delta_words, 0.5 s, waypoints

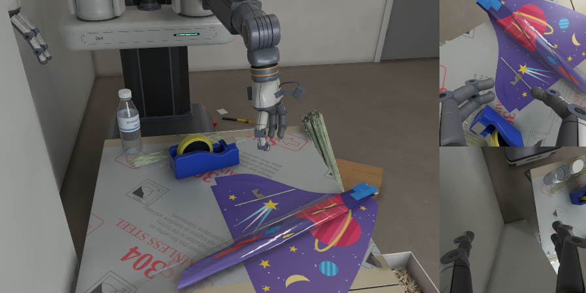R -447 302 830, 0 100 0, 100 0 -6, 126, tips 0 -75 146, 12 74 147, -12 74 147. L 116 488 772, 13 98 -17, -41 -10 -91, 54, tips 0 36 134, 12 -35 135, -12 -35 135. Camera 626, 0 54 84, 100 0 0

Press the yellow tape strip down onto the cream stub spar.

R right 0 L up 1 tipaway 0 open 1t500500500i500500500m500500500
